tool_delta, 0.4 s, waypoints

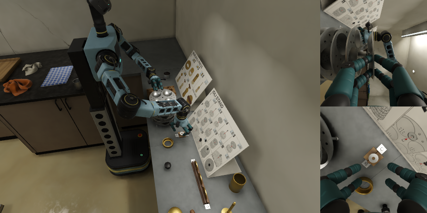R 88 886 694, 0 100 0, 81 0 -58, 51, tips 19 -32 117, 19 35 121, -19 33 118, -19 -33 119. L -39 743 935, 30 0 -95, 0 -100 0, 0, tips 19 5 131, 19 -7 130, -19 -6 131, -19 6 130. Base. Camera 945, -3 69 72, 100 5 0

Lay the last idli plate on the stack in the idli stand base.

R500500500500500500485t500506493i500491490m500493492r500507491 L500490499500500500500t500476485i500536472m500537469r500465471 B500500500
